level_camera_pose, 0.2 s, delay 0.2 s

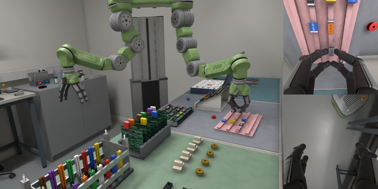R -399 284 1059, 0 100 0, 92 0 -38, 126, tips 18 -74 147, 18 74 147, -18 74 147, -18 -74 147. L 498 376 1003, 13 98 16, -78 0 63, 12, tips 18 15 147, 18 -13 146, -18 -7 144, -18 8 145. Base. Camera 425, -2 26 97, 100 6 0
R400571515500600500592500462126t500500500i500500500m500500500r500500500 L625594501513598516422500563012t500500500i500500500m500500500r500500500 B500500500

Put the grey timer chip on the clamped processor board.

L611586502509599511457494590000t500497499i500505498m500499500r500501500
